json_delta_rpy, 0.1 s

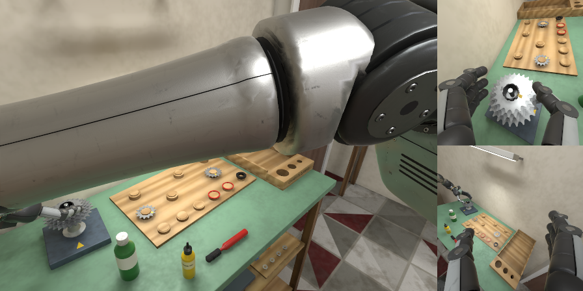R 513 -111 537, 51 81 -28, 85 -43 31, 126, tips 0 -75 145, 23 74 147, 0 74 147, -23 74 147. L 480 668 151, 67 -52 -53, -70 -67 -23, 79, tips 0 49 145, 23 -48 147, 0 -47 147, -23 -48 147. Base. Camera -116 427 603, 84 -24 -49, -27 -96 2

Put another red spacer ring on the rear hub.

{"right": {"position": {"x": -0.3, "y": -0.2, "z": 0.1}}, "left": {"position": {"x": 0.2, "y": -0.5, "z": 6.7}}}
